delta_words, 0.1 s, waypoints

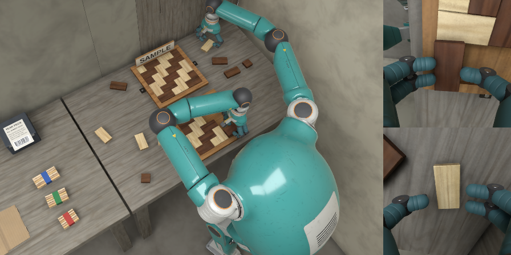R 150 1391 1187, 0 100 0, -82 0 58, 43, tips 0 -31 130, 12 30 131, -12 30 131. L 238 1382 731, 0 100 -1, -61 1 79, 28, tips 0 24 129, 12 -21 131, -12 -21 131. Base. Camera 1423, 4 88 47, 100 -5 0

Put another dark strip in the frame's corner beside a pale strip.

R up 1 open 1t500500500i500500500m500500500 L right 7 down 4 away 5 cw 2 close 14t500494497i500504499m500505498 B500500500
